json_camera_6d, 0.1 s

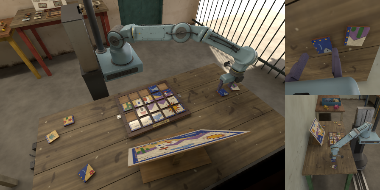R 502 -56 830, 3 67 74, 94 -26 20, 62. Base. Camera 656, -4 -66 -75
{"arm": {"position": [0.502, -0.056, 0.830], "rotation": [-0.327, -0.695, 0.640, 0.945, -0.263, 0.196], "gripper": 0.062}, "base": [0.000, 0.000, 0.000]}

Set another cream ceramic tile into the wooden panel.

{"arm": {"position": [0.502, -0.048, 0.835], "rotation": [-0.325, -0.696, 0.640, 0.945, -0.263, 0.195], "gripper": 0.062}, "base": [0.000, 0.000, 0.000]}
